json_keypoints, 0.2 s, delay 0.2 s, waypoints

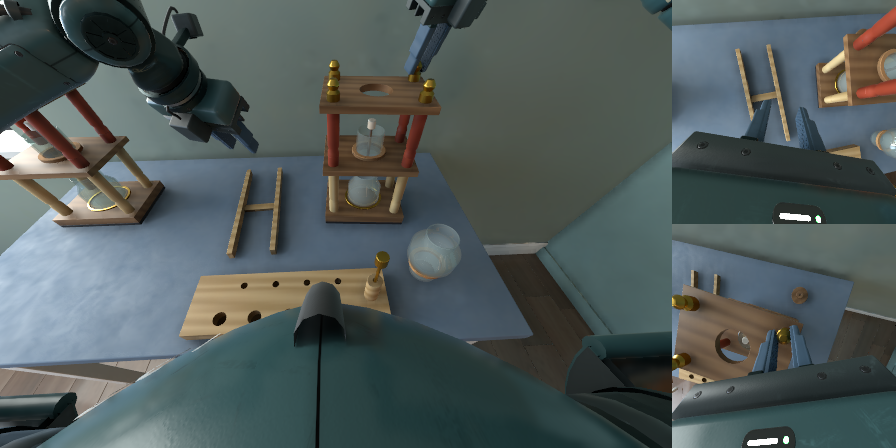R 575 -174 309, 31 15 -94, 44 -90 0, 18. L 478 146 221, 47 -18 -86, -34 -94 0, 36. Base. Head -3 50. Camera 106 -4 431, 64 -3 -77, -5 -100 0
{"right": {"points": [537.5, -192.5, 421.7, 566.6, -156.7, 309.3, 583.4, -191.1, 309.2]}, "left": {"points": [421.2, 167.7, 324.1, 468.3, 120.1, 220.6, 487.6, 172.6, 220.4]}, "base": [0.0, 0.0, 0.000], "head": [-0.051, 0.873]}

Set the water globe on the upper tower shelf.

{"right": {"points": [537.9, -191.6, 437.0, 554.5, -131.4, 324.1, 595.5, -216.5, 324.3]}, "left": {"points": [421.6, 167.8, 323.5, 468.4, 120.2, 219.9, 487.9, 172.6, 219.7]}, "base": [0.5, 0.6, 0.001]}
